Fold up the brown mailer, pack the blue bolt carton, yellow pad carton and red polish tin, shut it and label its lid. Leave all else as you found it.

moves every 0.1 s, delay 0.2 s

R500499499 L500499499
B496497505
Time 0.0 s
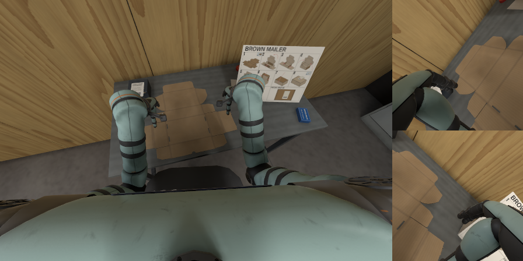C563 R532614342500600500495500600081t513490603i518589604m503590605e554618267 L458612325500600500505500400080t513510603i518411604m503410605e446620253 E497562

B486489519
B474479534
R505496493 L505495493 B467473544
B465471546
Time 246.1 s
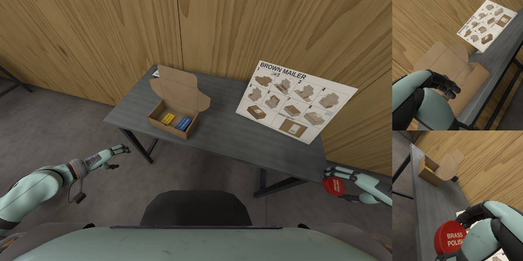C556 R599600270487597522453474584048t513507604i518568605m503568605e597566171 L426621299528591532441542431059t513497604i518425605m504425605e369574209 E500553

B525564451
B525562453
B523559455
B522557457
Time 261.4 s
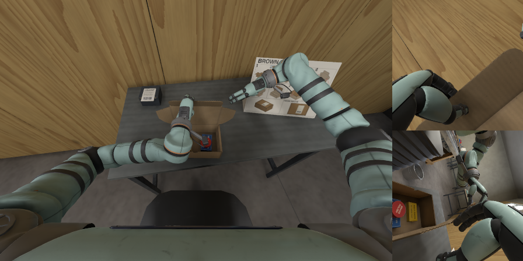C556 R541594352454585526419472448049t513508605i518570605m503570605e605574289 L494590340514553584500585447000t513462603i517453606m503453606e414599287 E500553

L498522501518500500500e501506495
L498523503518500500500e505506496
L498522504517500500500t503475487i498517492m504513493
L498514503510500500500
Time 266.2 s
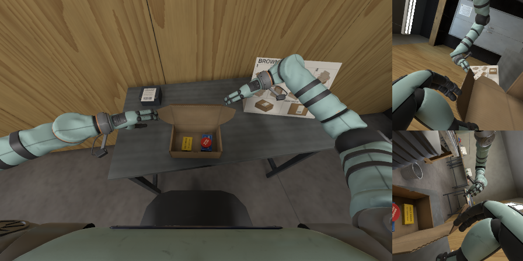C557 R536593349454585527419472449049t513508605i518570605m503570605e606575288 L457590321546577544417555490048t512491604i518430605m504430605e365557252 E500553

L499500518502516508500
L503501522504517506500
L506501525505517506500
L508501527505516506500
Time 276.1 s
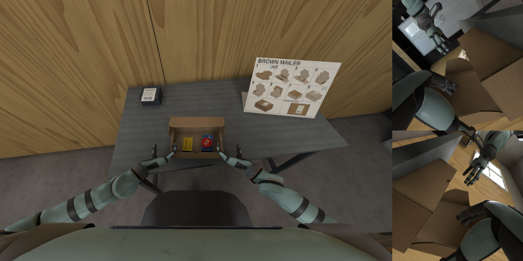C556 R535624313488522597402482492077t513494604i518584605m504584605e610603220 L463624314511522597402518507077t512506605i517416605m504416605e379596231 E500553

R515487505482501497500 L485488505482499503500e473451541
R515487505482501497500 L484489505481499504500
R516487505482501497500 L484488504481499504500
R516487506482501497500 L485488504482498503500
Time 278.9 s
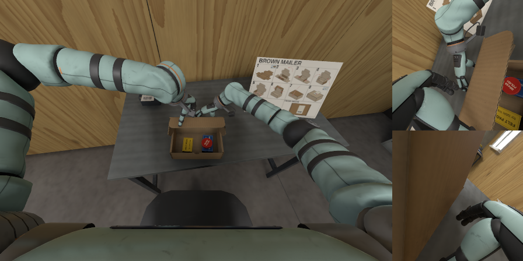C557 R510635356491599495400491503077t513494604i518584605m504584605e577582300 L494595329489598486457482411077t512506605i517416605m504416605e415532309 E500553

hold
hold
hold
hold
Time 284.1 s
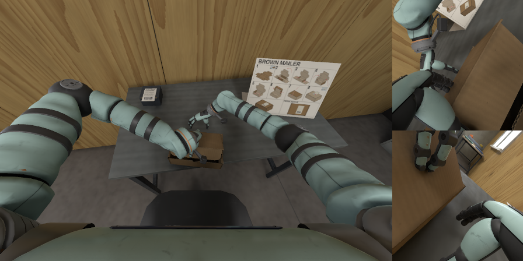C556 R503642352491599492400492503077t513494604i518584605m504584605e573586301 L498627316495600500460498408080t514511603i514406601m499406602e424557313 E500553

Lt496482504i505544504m506530504
R502499501 Li503535501m503522501
Lt499484503m503518500
Lt499482504i502531501m503518500
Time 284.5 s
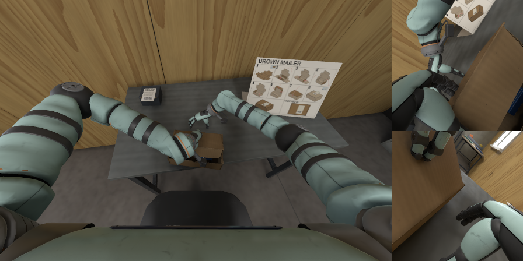C557 R503642351491599492400491503077t513494604i518584605m504584605e573586300 L498625316498600508462506408079t511510603i518417606m504418606e423557311 E500553

Lm502517499
L501508498t499483503i501531501
L501507498i500531501m502517499
L500506498m501517499
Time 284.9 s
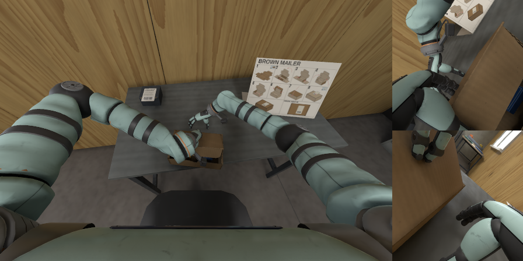C556 R503642351491599492400492503077t513494604i518584605m504584605e573586300 L498625316498600507462506408078t512508604i519416606m505417607e423557312 E500553

Lm501516499
L500505497
Lt499486502i500530500m501515498
L499504497m500515498
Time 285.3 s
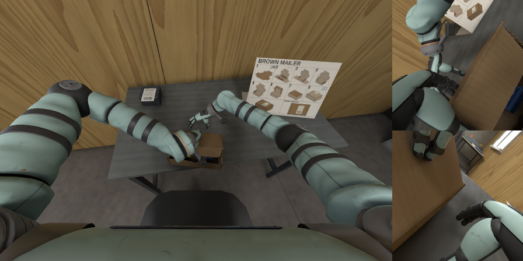C557 R503642351491599492400491503077t513494604i518584605m504584605e573586300 L498624316497600506462504408075t512505605i519416606m505417606e422556311 E500553

L499503497t499487502m500514498
L499503497t499488502i500529501m500513499
Lt499489502i500528501m500512500
Lt499489502m500511500
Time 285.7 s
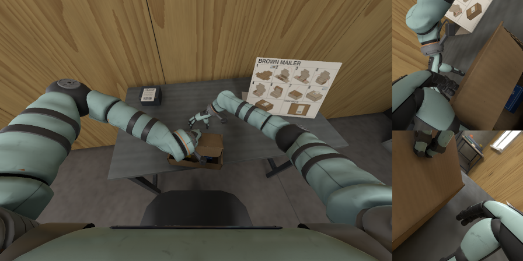C557 R503642351491599492400491503077t513494604i518584605m504584605e573586299 L497624316497600505461503408073t512504605i519417606m505419605e422555311 E500553

L500499498t499489502m499510500
L500491501t499490502i500528501
L500484503m500508500
L501480503t499492501i499523500m500503500
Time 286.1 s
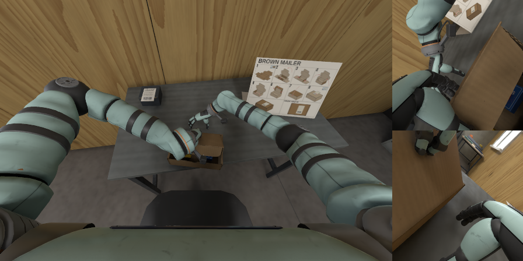C557 R503642351491599492400491503077t513494604i518584605m504584605e573586299 L498622316496600503461502408068t512503605i519420607m504424605e422553311 E500553

L501478504i499517499m500493500
L501476505t500495500i499509499m499489500
L501474506t500497500i500501500
L501470506t500498500i500496500m500494500
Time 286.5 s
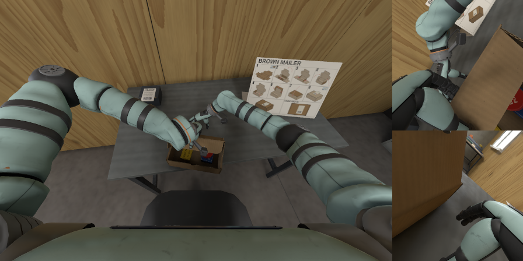C557 R503642351491599492400491503077t513494604i518584605m504584605e573586299 L498613318495600501460499408058t512500606i519437607m504421605e421545311 E500553

L501467507t500499500i500492500e498472498
L501465508t501500500i499489500
L502465507t501502500i499485499
L502464507t501505500i499488498
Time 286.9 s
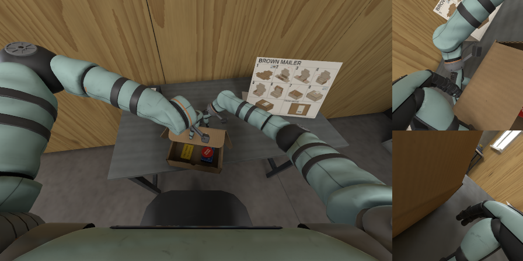C557 R503641350491599492400491503077t513494604i518584605m504584605e573586299 L498598321495600500460498408065t512500605i518428607m504415605e420533310 E500553

L501472505t500505499i500492498
L500487501t500504499
L500497499
hold
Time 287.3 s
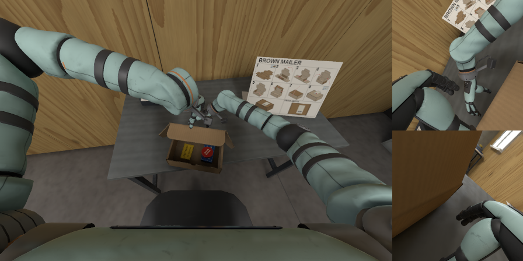C557 R503641350491599492400491503077t513494604i518584605m504584605e573586299 L499587324495600500460498408076t513505605i518416605m504415605e419526308 E500553

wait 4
L499499499
hold
hold
hold
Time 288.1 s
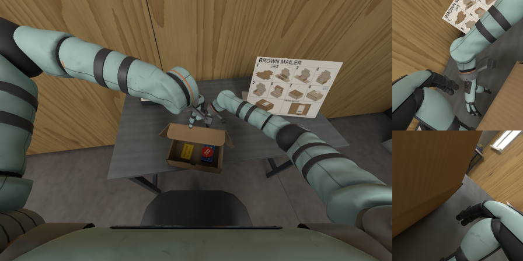C557 R503641350491599492400491503077t513494604i518584605m504584605e573586299 L499588324495600500460498408077t513506604i518416605m504415605e419526308 E500553

R522496495502504500500 L488497505505506502500t500494500i500506500m500505500
R545493491503507500500 L476495512509512503500t500488500i500511500m500511500
R553492489504508500500 L473494513510514503500t500488500i500511500m500512500
R553493488504508499500 L472494514511515504500t500489500i500511500m500512500
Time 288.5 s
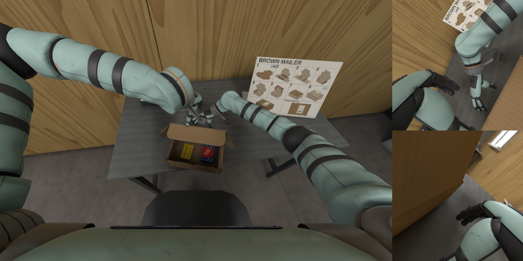C557 R512640349491599495401491508077t513494604i518584605m504584605e584586295 L494587327493600507452503412066t513500605i518422606m504420605e412527306 E500553

R551494485503508500500 L472495515511515504500t500488500i500512500m500512500
R549496481503507500500 L472495514511514503500t500496500i500502500m500501500
R546497476504504499500 L471496511511514503500t501487498i500507499m500503499
R543497471504501499500 L471499507511514503500t500498500i500503500m500504500
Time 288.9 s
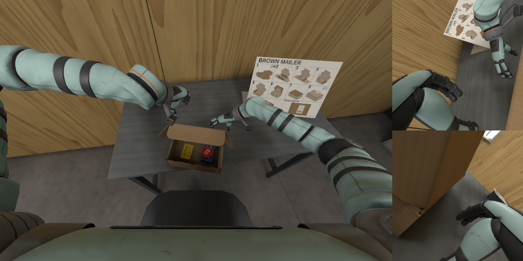C557 R535638343491600502402491520077t513494604i518584605m504584605e605585282 L481585335492596525433514427041t513487605i518434606m504433605e396531298 E500553

R540498466503500499500 L471503500511514504500t500499500i500502500m500502500
R537499462503500499500 L471506494511514504500t500490498i500508499m500505499
R530500460503500499500 L471510487511515503500t499500500i500501500m500502500
R521501458503500499500 L471514480510515503500t500495500i500504500m500503500
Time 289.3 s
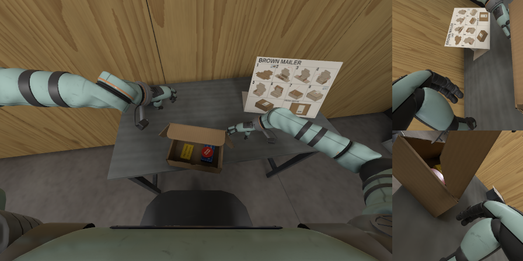C557 R553637329493599509403491521077t513494604i518584605m504584605e620580265 L468586336494590543418520446032t513482604i518438605m504436605e382534286 E500553

R510502456503499499500 L471518475510514503500t500505501i500497501m500500501
R500503455503498499500 L471520472511514503500
R491503453503498499500 L471520471511514503500t500504500i500497500
R484504453503498499500 L472519472510514503500
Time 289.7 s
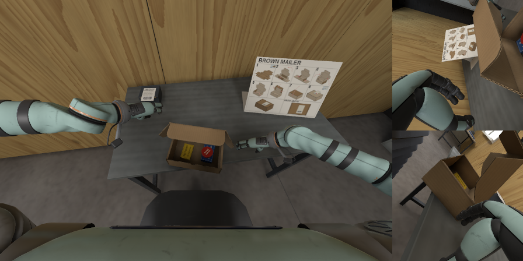C557 R558638311494599514402492519077t513494604i518584605m504584605e628574249 L456593327502581558408524470031t513482604i518439606m504437605e370537268 E500553

R483504459502498499500 L476517476509512503500
R485503466502498500500 L480514480507510503500
R485502470502498500500 L483512482506509502500
R479502471502498499500 L488508488504506502500
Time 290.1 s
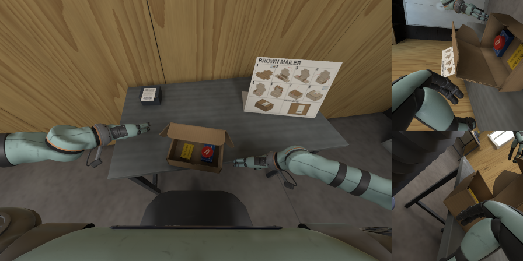C557 R551640293495598519402492516077t513494604i518584605m504584605e629574240 L446601317510573568403522491033t513484604i518437605m504437606e365537251 E500553

R471502471502498499500 L494504494
R464501479501498500500
R458500489501498500500
R452500498500498500500
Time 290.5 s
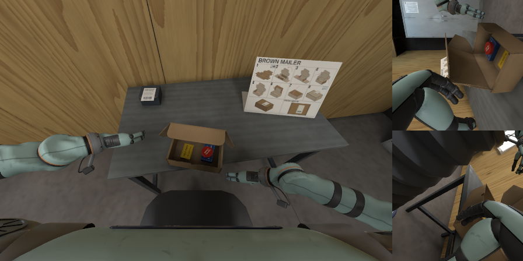C557 R539642282496598521401493513077t513494604i518584605m504584605e624586234 L442603314513571570402521497033t513484604i518437605m504437606e364539246 E500553

R449499505500498500500e458546518
R448499507500497500500e454541521
R449499507
R456498510500498500500
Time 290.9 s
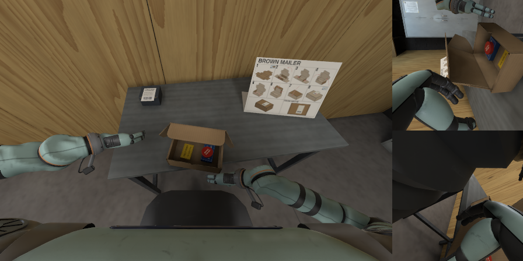C556 R517643283495598521401493510077t513494604i518584605m504584605e607607241 L442604314513571570402521497033t513484604i518437605m504437606e364539246 E500553

R464498512
R476498515
R486498517
R495498516500499501500
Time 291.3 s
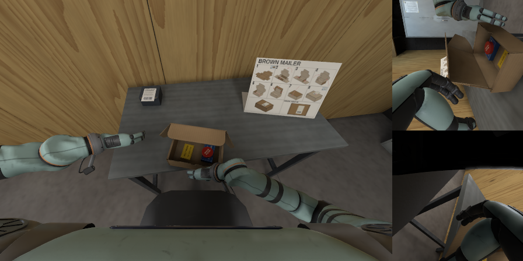C557 R501643289495598521401494508077t513494604i518584605m504584605e591615252 L443604314513571570402521497033t513484604i518437605m504437606e365539246 E500553

R501499515500498501500
R504499514500497501500
R505498514501496500500
R505498514501495500500 L501498499
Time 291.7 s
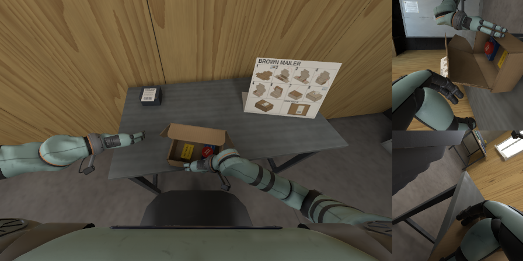C557 R499643296494598521400493505077t514494604i518584605m504584605e590613258 L443604314513571570402521497033t513484604i518437605m504437606e364539246 E500553

R505499514500495500500e503493513
R504499514500495500500t498499500e502494512
R504498514500495500500
R504498514500495500500t498500500
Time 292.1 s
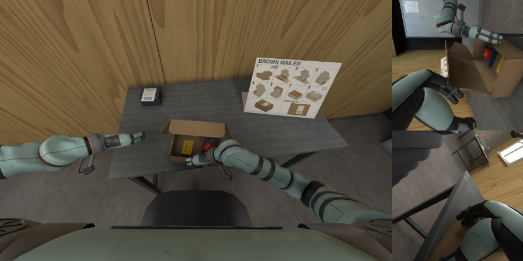C557 R501643303493598521400493498078t514494604i518584605m504584605e592610264 L443604314513571570402521497033t513484604i518437605m504437606e364539246 E500553

R504498514500496500500
R503499509500497500500t498501500
hold
hold
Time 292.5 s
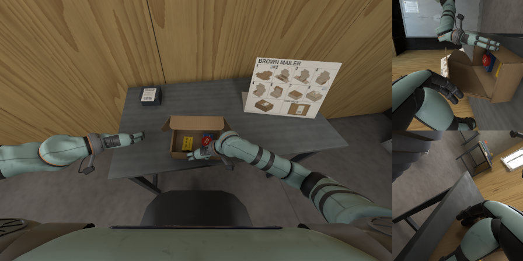C557 R502643309492598520401493491078t513494604i518584605m504584605e592607270 L443604314513571570402521497033t513484604i518437605m504437606e364539246 E500553

R501498499
hold
Rt500501500 L501498499
R501499499t501500500 L502498499
Rt500499500
Rt500499500
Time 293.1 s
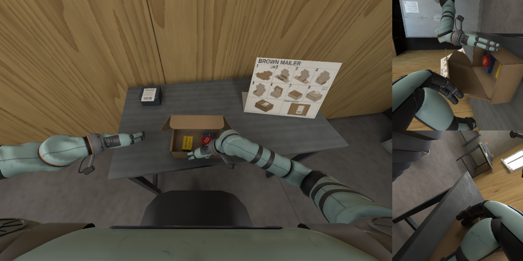C557 R502643309492598520401493491077t512495604i518584605m504584605e593606270 L443604314513571570402521497033t513484604i518437605m504437606e364539246 E500553

hold
hold
R508497489t500504500i500495500m500495500 L513503505505505499500
R515494479501500501500t500510500i500490500m500490500 L524507511510510499500
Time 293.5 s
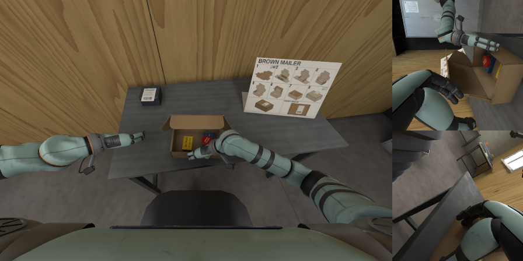C557 R502643309492598520401493491078t512494604i518584605m504584605e593606270 L443604314513571570402521497033t513484604i518437605m504437606e364539246 E500553

R519489476506500503500t500511500i500488500m500488500 L528508512512512499500
R521484477511499504500t500510500i500489500m500488500 L529509512512512499500
R521480479514498505500t500510500i500488500m500488500 L529509512512512498500
R522479481515499505500t500511500i500495500m500495500e525492461 L526508511511511498500
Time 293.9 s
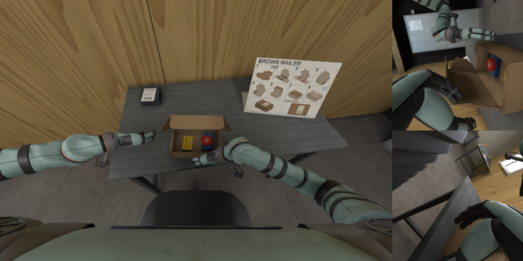C557 R510638299488595528401490490055t513505605i518572605m504572605e602605259 L455608320527558577404522517033t513484604i518437605m504437606e366556253 E500553

R522479486516499505500i500495500m500495500e524489462 L515504506507506499500
R521478492516498506500t500501500i500497500m500498500e524484468 L505500501
R521479501516498506500t501509498i500489498m500493499e524479477
R521480510515499506500t500500499i500499500m500499500e522476485
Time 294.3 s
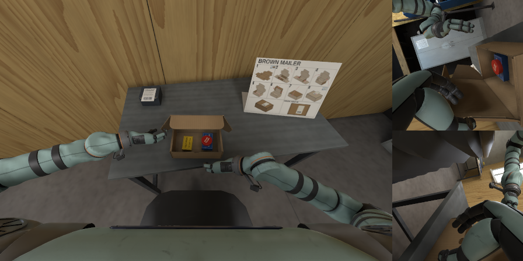C557 R519629294480585549402485485037t513514605i518564606m504565605e613600243 L462610323536549580407521529033t513484604i518437605m504437606e369569256 E500553

R520480519515499505500t501510498i500494499m500497499e520473496
R520480527515499505500t500498501i500504501m500501501e519471506
R520481534515498506500e518468514
R519481538515498506500e516463523
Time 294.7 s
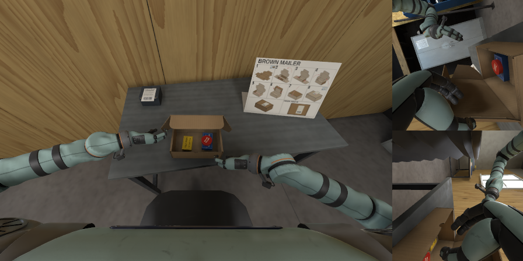C556 R527620303472570566404481479027t513520604i518559605m504561605e623588241 L462610323536549580407521529033t513484604i518437605m504437606e369569256 E500553

R516481536514499505500e513456530
R515484533513499504500e510441542
R513488525509500503500e505446537
R508492512504501502500e501473517
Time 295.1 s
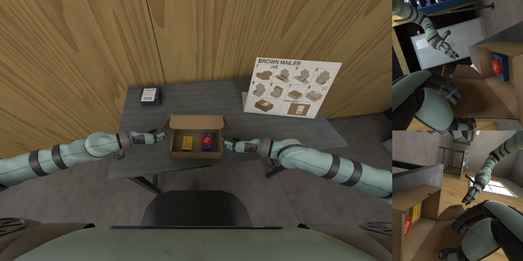C557 R534612319465552578406479472034t513516605i518562606m504563606e628568255 L462610323536549580407521529033t513484604i518437605m504437606e368569256 E500553

hold
hold
hold
hold
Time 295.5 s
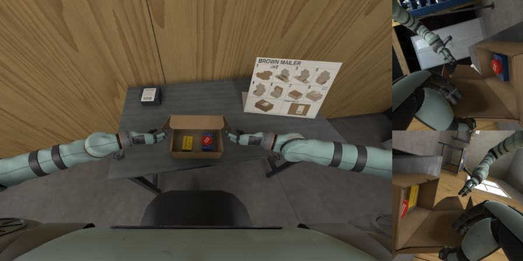C557 R536610322465549580406479472034t513516605i518562606m504563606e629560259 L462610323536549580407521529033t513484604i518437605m504437606e368569255 E500553

L500499500
R499499499
R499499499 L500499500
hold
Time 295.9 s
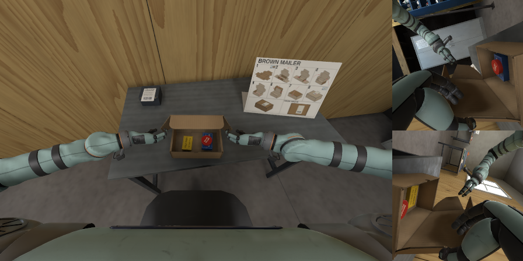C557 R536610322465549580406479472034t513516605i518562606m504563606e629561259 L462610323536549580407521529033t513484604i518437605m504437606e368569256 E500553

hold
R496505508 L503504509
R491510517 L507509518
R490511520 L508511522500501500500
R491511518t500504500i500496500m500496500 L507510520t500497500i500503500m500503500
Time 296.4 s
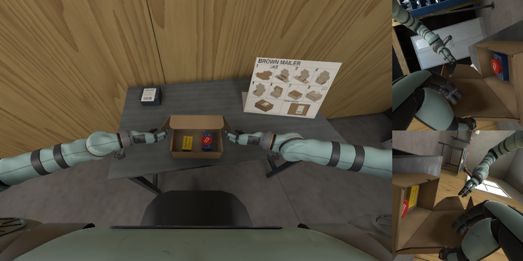C556 R535612325465549580406479472034t513516605i518562606m504563606e627564264 L463612327536549580407521529033t513484604i518437605m504437606e371572260 E500553

R492508511500502499500t500505499i500497499m500498499 L507507511500499501500t500498500i500502500m500501500
R493504503500503500500t500511498i500493499m500496499 L507505502500498501500t500492499i500505499m500503499
R494501497501503500500t500503500i500498500m500498500 L507503496500497500500t500497500i500503500m500503500
R495500495501503500500t501507499i500496500m500497500e490544472 L507502494500496500500t500496499i500503499m500503499
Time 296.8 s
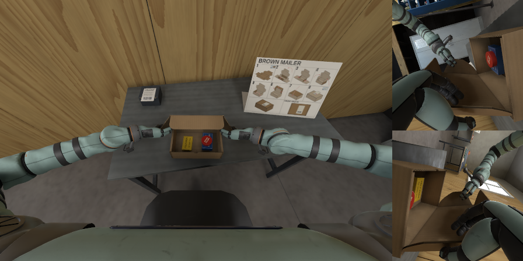C557 R531617331467549580406479474027t513520604i518559605m504560605e623573264 L466616333535549580406521529030t513482604i518439605m504439606e374575264 E500553

R497500496501504500500t501511497i499494498m500496499e488541472 L506501494501496500500t501491498i500506499m500504499e502490511
R497501497501505500500t502517495i499490497m500495498 L505501495500495500500t502484495i500510497m500505498e502490512
R497501498501506500500 L504500497500495500500t502484496e503493511
R497500498501506500500t500508497m500496499 L504500498501495500500t501490498i500505499m500504500e503495509
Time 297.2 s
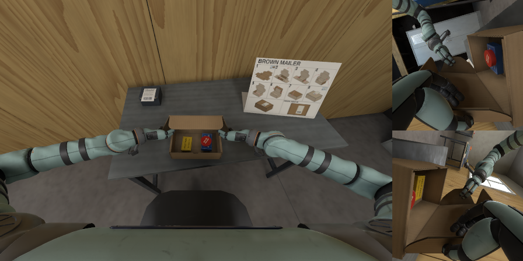C557 R529618331470549582405479478014t513527603i517553604m504556605e618591254 L469618332531548582405521523019t512476603i518445604m504443604e375572270 E500553

R497499497501506500500t500505499i500497500m500497500 L504500497501495500500t500494499i499503500m500503500e504497509
R496499497501506500500t500506498i500496499m500497499 L505499497501495500500t500495499i499503500m500503500e504499508
R494499497501506500500t501508498i500495499m500496500 L506499497501495500500t501492497i500505499m500505499e505502508
R494499497502506500500t501509497i500494499 L506500498501494501500i500505499e505502508
